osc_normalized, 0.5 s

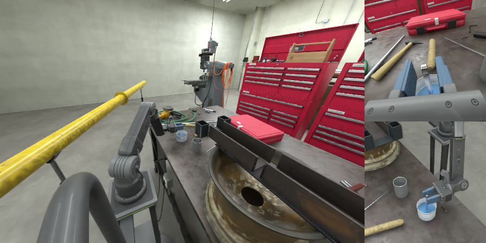R 428 418 133, 99 -13 -3, -13 -99 0, 35. Camera 58 -416 618, 37 82 -43, 91 -41 0

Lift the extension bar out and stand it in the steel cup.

[0.002, -0.002, 0.003, 0.000, 0.000, 0.000, 1.00]
